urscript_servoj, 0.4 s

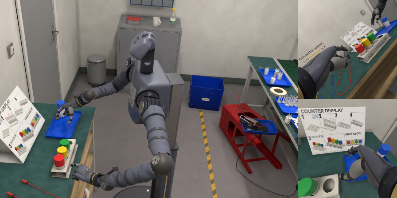R joints 14 40 -36 127 4 -77 102, 504 -174 151, 38 45 -81, 77 -64 0, 71, tips 15 4 124, 24 90 125, 6 90 125, -10 40 66, -21 40 59. L joints 15 83 -60 110 40 25 19, 439 282 122, 44 -42 -79, -57 54 -61, 0, tips 33 -78 94, 29 -110 121, 5 -40 64, -10 -38 59, -22 -37 54. Torso joints 824. Base. Camera 428 1483 1342, -22 -82 -53, -97 22 7
servoj([0.2457, 0.7046, -0.6271, 2.2249, 0.0683, -1.3512, 1.7838]) # right
rq_move(66) # right
set_thumb([0.015, 0.004, 0.124]) # right
set_index([0.024, 0.090, 0.125]) # right
set_middle([0.006, 0.090, 0.125]) # right
set_ring([-0.010, 0.040, 0.066]) # right
set_little([-0.021, 0.040, 0.059]) # right
servoj([0.2673, 1.4448, -1.0514, 1.9154, 0.7032, 0.4277, 0.3310]) # left
rq_move(255) # left
set_thumb([0.033, -0.078, 0.094]) # left
set_index([0.029, -0.110, 0.121]) # left
set_middle([0.005, -0.040, 0.064]) # left
set_ring([-0.010, -0.038, 0.059]) # left
set_little([-0.022, -0.037, 0.054]) # left
set_torso([0.824])
set_base([0.000, 0.000, 0.0000])

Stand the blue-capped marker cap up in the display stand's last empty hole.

servoj([0.0699, 1.0157, -0.3940, 2.1882, 0.2665, -1.1033, 1.8425]) # right
rq_move(65) # right
set_ring([-0.010, 0.040, 0.065]) # right
servoj([0.2675, 1.4459, -1.0511, 1.9162, 0.7037, 0.4272, 0.3312]) # left
set_thumb([0.033, -0.078, 0.095]) # left
set_middle([0.005, -0.040, 0.065]) # left
set_little([-0.022, -0.037, 0.055]) # left
set_base([0.000, 0.000, -0.0002])
